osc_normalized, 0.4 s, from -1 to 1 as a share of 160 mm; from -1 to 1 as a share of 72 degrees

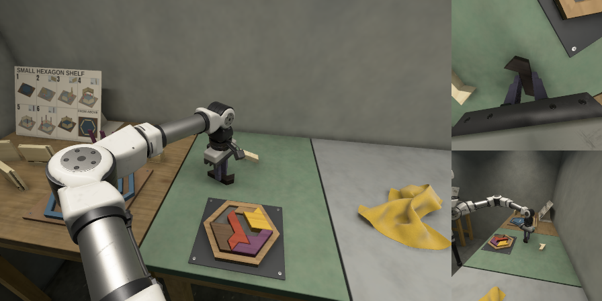R 796 -143 27, 1 0 -100, -64 77 -1, 22. Base. Camera 255 -22 532, 78 -20 -59, -25 -97 0

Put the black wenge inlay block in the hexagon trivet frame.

[-0.069, -0.005, 0.253, 0.000, 0.000, -0.025, 1.00, 0.000, 0.000, 0.000]
